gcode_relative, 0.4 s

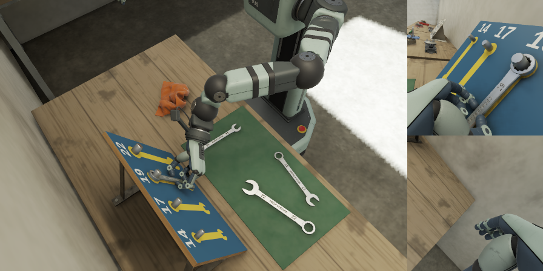R 487 -221 229, 0 0 -100, 100 0 0, 81, tips 13 -10 103, 18 89 104, 3 90 105, -11 90 102. L 733 359 134, 89 -4 -46, -4 -100 3, 6, tips 15 -26 90, 16 -52 92, 5 -37 56, -8 -32 49. Base. Camera 846 706 918, -28 -45 -85, -81 58 -4

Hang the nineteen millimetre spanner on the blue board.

T2 G91 G1 X0.1 Y0.4 Z-0.3 A0.0 B0.0 C0.0 S5.2
T2 M100 (thumb) -0.1 9.1 4.5
T2 M100 (index) -1.3 -8.9 4.6
